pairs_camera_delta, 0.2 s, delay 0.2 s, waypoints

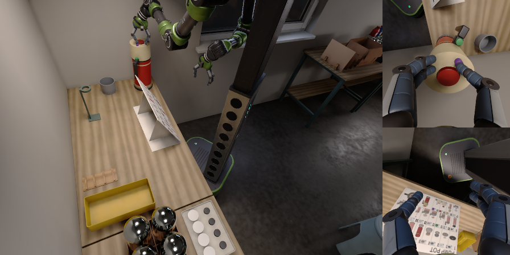R 70 -306 1286, -11 66 74, 81 50 -32, 92, tips 0 -55 146, 12 54 147, -12 54 147. L -326 -564 1336, -13 66 74, -97 6 -22, 38, tips 0 28 145, 12 -27 147, -12 -27 147. Base. Camera 1041, 11 -66 -74

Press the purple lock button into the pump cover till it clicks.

R: position x=-1 y=-1 z=+0 rotation rx=-0.1 ry=+0.3 rz=+0.4 grip=+1 thumb thumb_x=+0 thumb_y=+0 thumb_z=+0 index index_x=+0 index_y=+0 index_z=+0 middle middle_x=+0 middle_y=+0 middle_z=+0 | L: position x=+1 y=+9 z=+9 rotation rx=-0.1 ry=+1.0 rz=-0.8 grip=+1 thumb thumb_x=+0 thumb_y=+1 thumb_z=+1 index index_x=+0 index_y=-1 index_z=+0 middle middle_x=+0 middle_y=-1 middle_z=+0 | base forward=-1 left=-1 turn_left=+0.0
